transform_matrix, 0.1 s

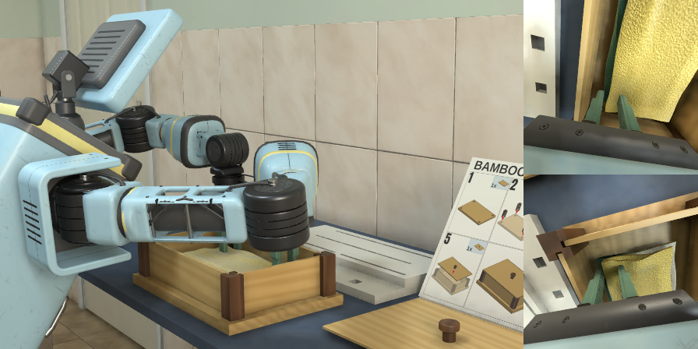R 462 -289 74, -1 -2 -100, -100 0 1, 25. L 465 -89 71, 0 0 -100, -100 0 0, 25. Base. Camera -398 -1457 503, 56 81 -17, 82 -57 -2
right matrix: -0.001 -1.000 -0.010 0.462 -1.000 0.001 -0.016 -0.289 0.016 0.010 -1.000 0.074; gripper: 0.025
left matrix: 0.002 -1.000 0.005 0.465 -1.000 -0.002 -0.003 -0.089 0.003 -0.005 -1.000 0.071; gripper: 0.025
base: 0.000 0.000 0.000

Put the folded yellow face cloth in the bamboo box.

right matrix: -0.001 -1.000 -0.009 0.464 -1.000 0.001 -0.016 -0.289 0.016 0.009 -1.000 0.089; gripper: 0.028
left matrix: 0.003 -1.000 0.005 0.466 -1.000 -0.003 -0.003 -0.090 0.003 -0.005 -1.000 0.080; gripper: 0.026
